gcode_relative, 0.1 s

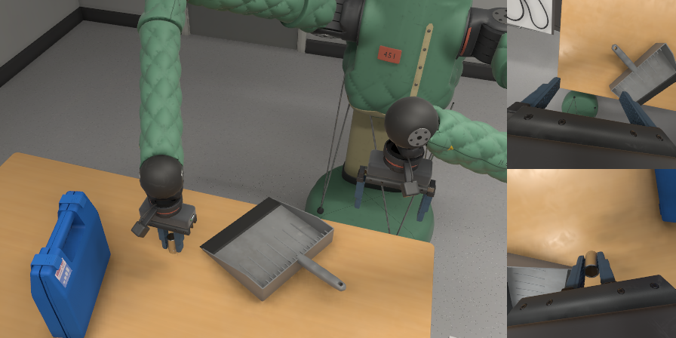R 891 -430 73, 0 0 -100, 0 -100 0, 23. L 801 12 237, 0 0 -100, 0 -100 0, 110. Camera 1532 -46 955, -71 -22 -67, -29 96 0

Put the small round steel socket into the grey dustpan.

T1 G91 G1 X-7.5 Y13.8 Z4.8 A0.0 B0.0 C0.0 S0.0
